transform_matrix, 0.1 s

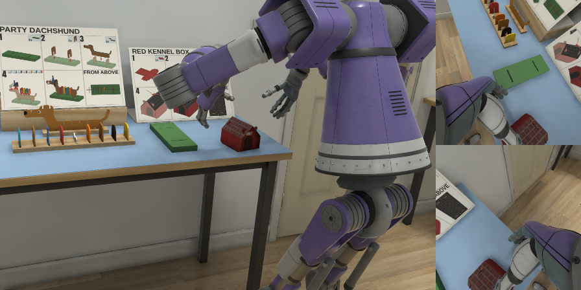R 461 -118 147, 23 72 -66, 29 -70 -65, 96, tips 15 -12 123, 21 102 125, 4 106 125, -12 107 122. L 453 110 147, 30 -70 -65, -24 -72 66, 96, tips 15 12 123, 21 -106 124, 4 -106 126, -12 -107 121. Base. Camera -802 951 578, 78 -53 -34, -53 -84 9
right matrix: 0.927 0.295 0.232 0.461 0.042 -0.696 0.717 -0.118 0.373 -0.655 -0.658 0.147; gripper: 0.096; thumb: 0.015 -0.012 0.123; index: 0.021 0.102 0.125; middle: 0.004 0.106 0.125; ring: -0.012 0.107 0.122
left matrix: 0.926 -0.236 0.295 0.453 0.039 -0.717 -0.696 0.110 0.376 0.656 -0.654 0.147; gripper: 0.096; thumb: 0.015 0.012 0.123; index: 0.021 -0.106 0.124; middle: 0.004 -0.106 0.126; ring: -0.012 -0.107 0.121
base: 0.000 0.000 0.000

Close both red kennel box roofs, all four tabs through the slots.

done
